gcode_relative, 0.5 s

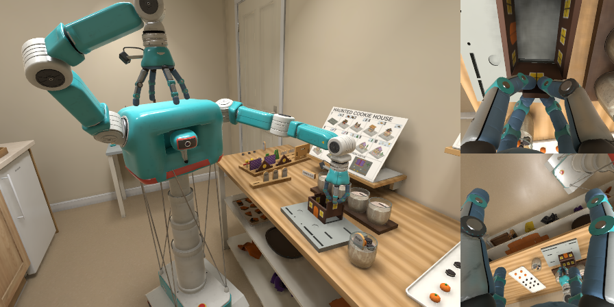R 373 -195 531, 0 0 -100, 0 100 0, 126, tips 0 -73 123, 72 0 123, 0 72 123, -72 0 123. L 630 318 115, 0 0 -100, -39 92 0, 8, tips 0 10 124, 11 0 123, 0 -12 124, -12 0 123. Base. Camera 992 -479 598, -73 60 -33, 65 76 -5

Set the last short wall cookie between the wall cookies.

T2 G91 G1 X0.2 Y0.0 Z-23.2 A0.0 B0.0 C0.0 S0.0
